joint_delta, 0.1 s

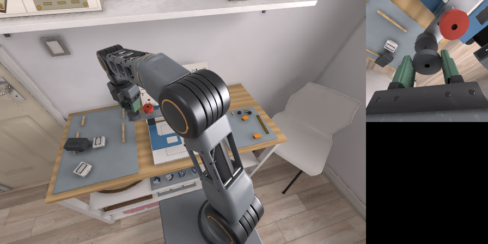R joints -28 25 80 0 76 68, 500 234 312, 0 0 -100, -64 -77 0, 49. Torso joints 494. Base. Head -15 50. Camera 15 147 737, 62 -17 -77, -26 -97 0

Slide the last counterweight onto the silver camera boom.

R502501503500496498490 E500500
